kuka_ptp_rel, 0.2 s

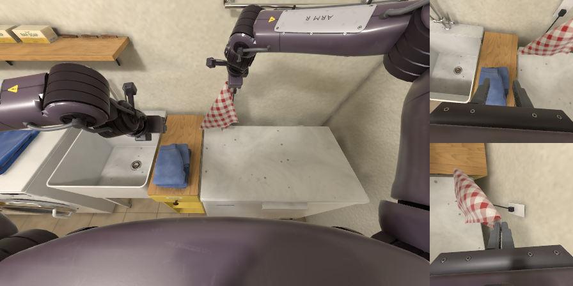R joints 118 17 -119 82 -57 -5 65, 684 -73 1284, 61 1 -79, 79 1 61, 2. L joints 118 61 -106 139 -78 -19 168, 450 202 1255, 57 1 -82, 2 -100 0, 44. Torso joints 944. Base. Head 0 56. Camera 128 -3 1643, 56 0 -83, 0 -100 0

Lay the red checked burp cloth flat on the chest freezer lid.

R: PTP_REL {A1 0.00, A2 0.21, A3 -0.04, A4 0.09, A5 0.10, A6 -0.01, A7 -0.09}
R: GRIP(3.4)
L: PTP_REL {A1 0.00, A2 -0.41, A3 0.04, A4 -0.07, A5 -0.10, A6 0.04, A7 0.34}
SET_base({forward 0.0, left -53.4, turn_left 0.14})
